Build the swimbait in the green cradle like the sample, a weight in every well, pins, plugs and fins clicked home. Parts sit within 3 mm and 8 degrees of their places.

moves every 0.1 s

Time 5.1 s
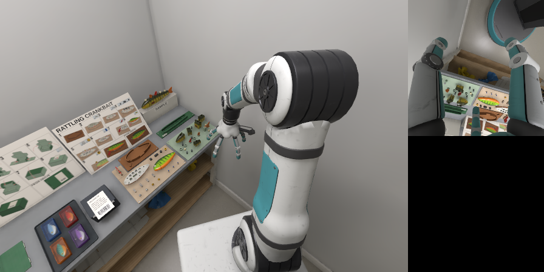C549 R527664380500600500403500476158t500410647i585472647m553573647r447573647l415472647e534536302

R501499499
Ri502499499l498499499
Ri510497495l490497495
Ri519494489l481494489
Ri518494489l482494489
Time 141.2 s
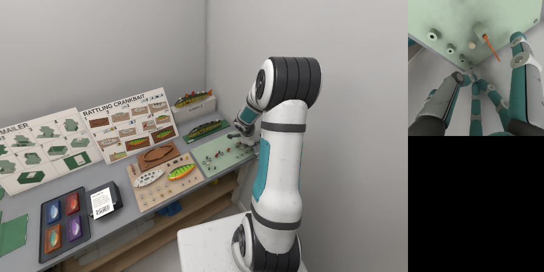C549 R567687397538590522579456543006t500489647i594470643m507509647r493509647l411471645e540548323

R496486500
R493487500i497501501
R493489500i497501501m496496496
R496493500
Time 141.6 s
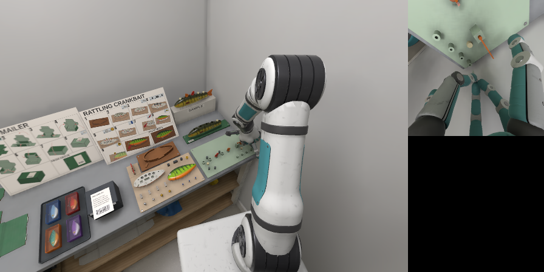C549 R564682397538590521579456543006t500489647i590471644m506509646r493509647l411471645e538546320

hold
hold
R492495504499500500500
R481490510499501500500
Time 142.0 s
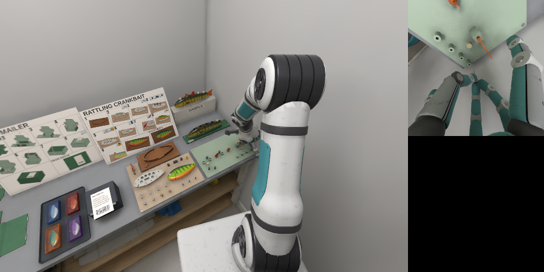C549 R562681398538590521579456543006t500489647i589471645m506509646r493509647l411471645e537546320

R468489517499501501500
R458490522499502501500
R451492526499502501500m496497498
R448494527499502501500
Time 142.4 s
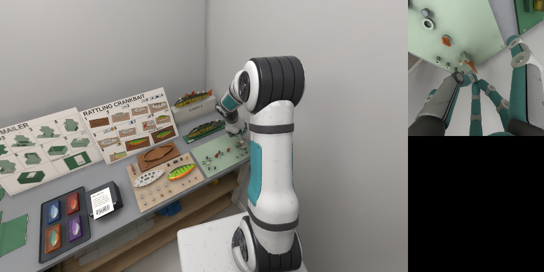C549 R545676408538591518580458542006t500489647i589471645m506509646r493509647l411471645e530549324

R448495528500502501500
R448495528500502501500
R448496528499502502500
R448497527499502502500
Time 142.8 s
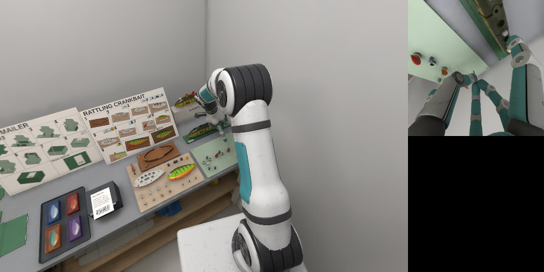C549 R522675421537591516582460540006t500489647i589471645m506509646r493509647l411471645e520557331

R451499526
R456501524500502501500
R467503518m496496497r505493495
R479505512500501501500r504493496
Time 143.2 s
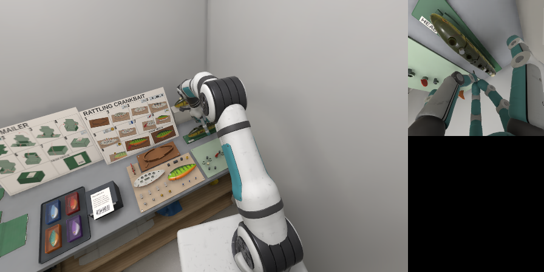C549 R503676431537592514584461538006t500489647i589471645m506509646r493509647l411471645e512569338

R490503505
R498500501
Rr505494496
hold
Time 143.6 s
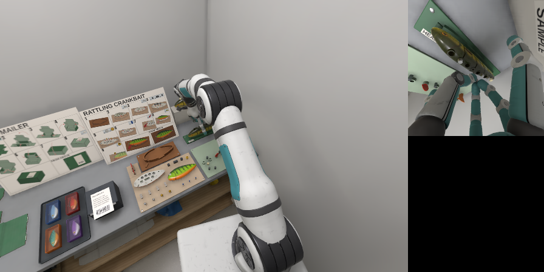C549 R500676433536592514584461537006t500489647i589471645m506509646r493509647l411471645e510572339

hold
hold
R502499500
hold
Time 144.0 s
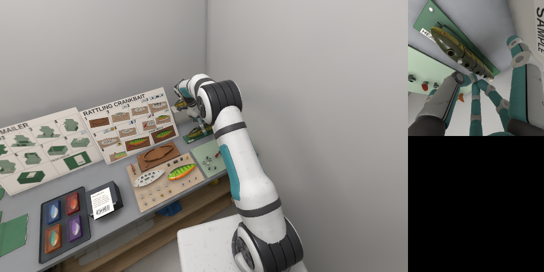C549 R500676433536592514584461537006t500489647i589471645m506509646r493509647l411471645e510572340

hold
hold
R502501499
R502502499
R501503499
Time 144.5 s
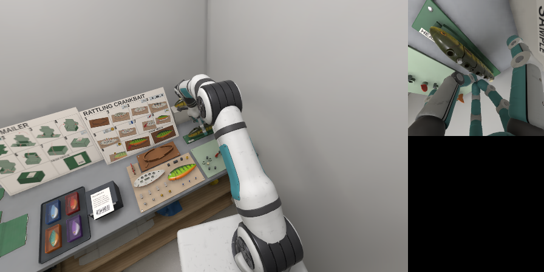C549 R500677433536592514584461537006t500489647i589471645m506509646r493509647l411471645e510572340

R501503499
R501502499
R501501499
hold
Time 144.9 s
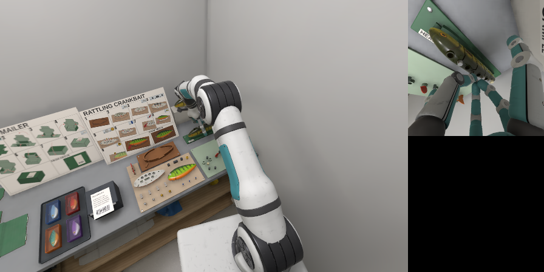C549 R500679433536592514584461537006t500489647i589471645m506509646r493509647l411471645e510572340

hold
hold
R501501499
R501504499
R501506499
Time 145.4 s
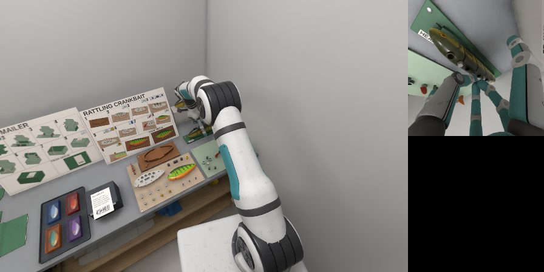C549 R500680433536592514584461537006t500489647i589471645m506509646r493509647l411471645e510573340

R501506499t500505498m498498499r504495497
R501504499t500502499m499499499r501498499
Rt500499500m500500499r499500500
Rm500501500
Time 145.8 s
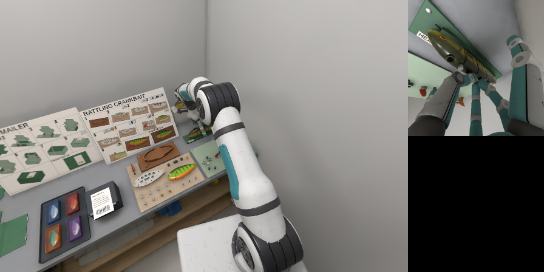C549 R500681433536592514584461537008t500489647i589471645m507510646r493510647l411471645e510574341

Rt500499500m500501500r500501500
Rt500499500m501501500r500501500
Rt500496500i502499499m502503500r498503500l498500499
Rm503504500r497504499
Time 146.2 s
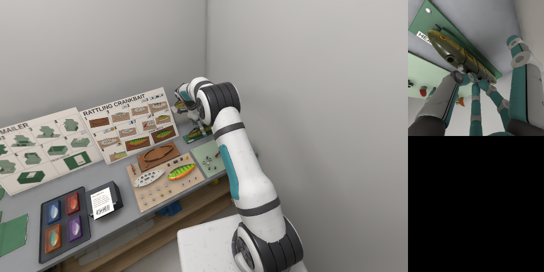C549 R500682433536592514584461537011t500487647i589471645m508511646r492511647l411471645e510574341

Rm502502500r498503499
Ri510497494l490496495
R501497499499500501500i516495490l487496493
R502491500498499503500l485495490
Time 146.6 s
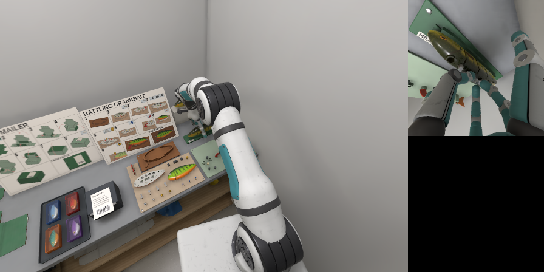C549 R500681433536592513584462538017t500484647i598468640m510513646r490514646l402468640e510574341

R503485500496497507500t500502499i514495489r501499500l485495489
R504487499492493515500t500506499i509497493m498497500r503496500
R505493500489490521500t500505500
R505498501491490521500t500504500m497497500r503496500
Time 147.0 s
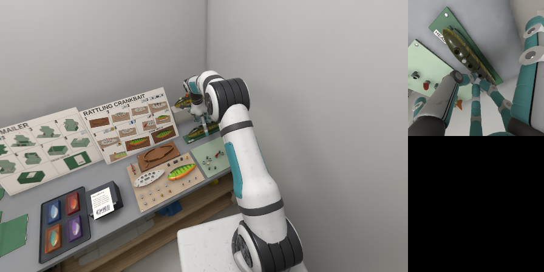C549 R500677433516599505586484549011t500489646i612463629m509512646r492511647l388464630e516571341

R504500501494492517500t500504500m497497500r503496500
R502499500496496509500t500505500m497497500r503496500
R501499499m497496500r503495500
Rt500504500m497496500r505494502
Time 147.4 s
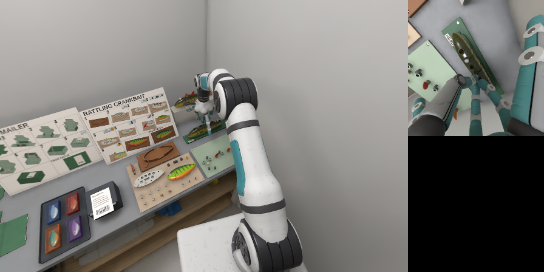C549 R500677433500600500583500555002t500494647i613463629m507508647r493508648l387463629e521571342

Rm495495502
Rt500505497m494493499r507493496
R501502499t500517489i496501503m489486488r515482488l504501504
R501507499t500521486i494502505m486484484r516480486l506502505
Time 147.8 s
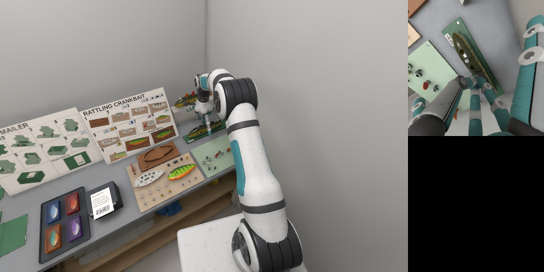C549 R500678433500600500583500555000t500495647i612464630m506504649r495504650l388463630e521571343

R501513499t500518489i494502505m488488487r514484489l506502505
R501518499t500510494i494502505m492493493r510491494l506502505
R501521499t500503498i494502505m496499497r505497497l506502505
R501521499t500502498i494502504r505498498l506502505
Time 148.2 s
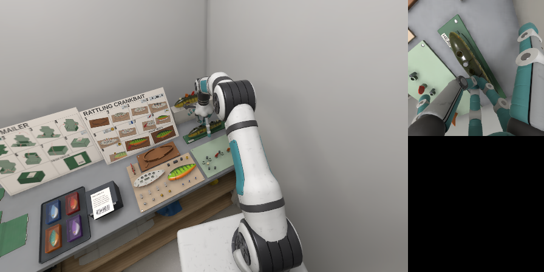C549 R500683433500600500583500555000t500495647i605466635m507505648r494504650l394466635e520574345

R500520499t500505496i494502504m494497496r507495496l504501503
R500520499i499500500l498500499
R501520499t500506498i504499498m495495497l495499496
Ri506498496l495498496
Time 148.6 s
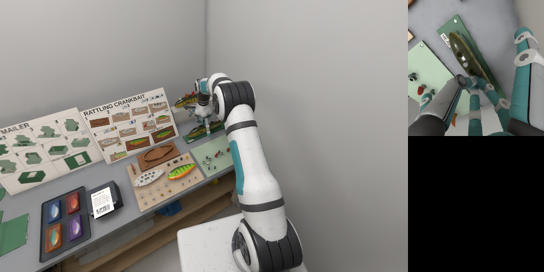C549 R500683434500600501583500555000t500495645i602467638m506506647r493504650l396467637e520575346

Rl496498496
R501520499499500500500i503499498m494495496r509493495l498499498
hold
R501514499
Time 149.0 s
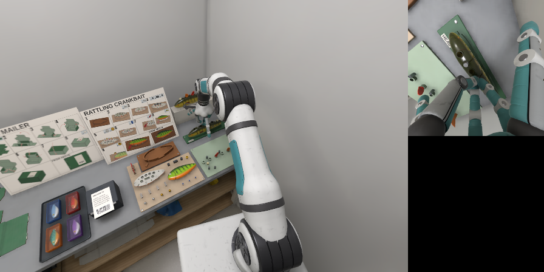C549 R500683435500600501583500555000t500496646i607465635m506506648r493504651l393465634e520575346

R501508500i502499498
R500502500
R500496499
R501489495500501500500i500501500
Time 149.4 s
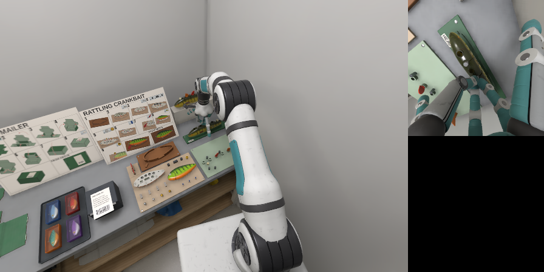C549 R500682433500600499583500555000t500495647i609464633m506506648r494504650l393465634e520574344

R502483488501503500500i499501501
R504485473501506500500t500502498i500500499m497498497r505497498l498500499
R506493459500508500500t500493499i503499497m501504498r500504498l496499497
R506501449500509500500t500488500i505498496m503508499r496509497l495499496
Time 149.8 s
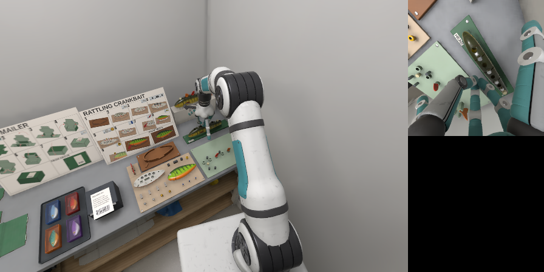C549 R502677422500600500588500548000t500494646i609465633m507507647r494505651l391464632e522563336

R507507444500510500500t500488501m503508500r496509496
R507510441499510500500r495509498l498499498
R507512441499509500500
R508514442500509500500m501501500
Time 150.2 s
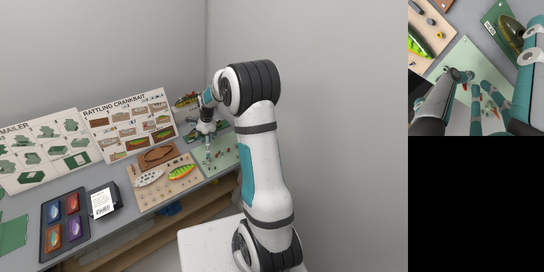C549 R504682397500600500594500535019t500482647i613463629m510515647r490513646l388463630e523550324

R508515443500510500500
R507516446499510500500
R506517450499509500500
R505516462499507500500
